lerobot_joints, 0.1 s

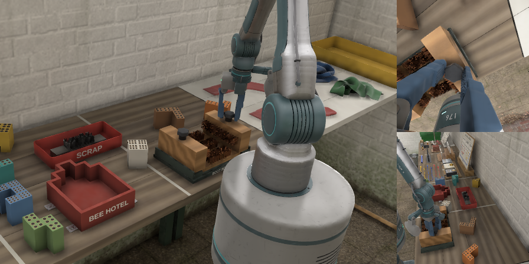R joints 29 23 129 0 28 -164, 386 -195 129, -1 0 -100, -70 -72 0, 36. Torso joints 247. Base. Camera -560 900 843, 62 -62 -48, -66 -75 11
{"j1.pos": 28.7, "j2.pos": 23.0, "j3.pos": 129.2, "j4.pos": 0.0, "j5.pos": 28.0, "j6.pos": -164.4, "grip.pos": 40, "t1.pos": 246.8, "forward.pos": 0.0, "left.pos": 0.0, "turn_left.pos": 0.0}

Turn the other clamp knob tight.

{"j1.pos": 28.8, "j2.pos": 23.0, "j3.pos": 129.2, "j4.pos": 0.2, "j5.pos": 28.0, "j6.pos": -163.7, "grip.pos": 28, "t1.pos": 246.7, "forward.pos": 0.0, "left.pos": 0.1, "turn_left.pos": 0.0}
